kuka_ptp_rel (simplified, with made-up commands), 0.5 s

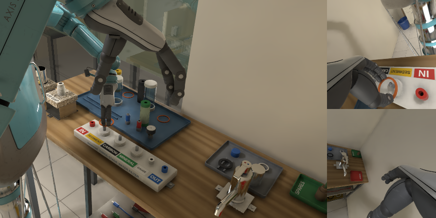R joints 98 55 -43 110 79 -115 45, 418 -302 544, 0 0 -100, 100 -1 0, 96, tips 15 -12 123, 21 106 124, 4 106 125. L joints 23 73 -53 115 93 -45 -58, 303 264 91, 1 0 -100, -15 99 -1, 39, tips 14 -20 124, 24 -72 126, 7 -76 126. Torso joints 449. Base. Camera 425 -706 771, 8 84 -53, 99 -3 10

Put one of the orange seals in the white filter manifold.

R: PTP_REL {A1 -0.03, A2 0.01, A3 -0.01, A4 -0.05, A5 -0.03, A6 0.04, A7 -0.06}
L: PTP_REL {A1 0.31, A2 -3.96, A3 -0.97, A4 -3.45, A5 -0.10, A6 -3.34, A7 -6.07}
L: GRIP(24.6)
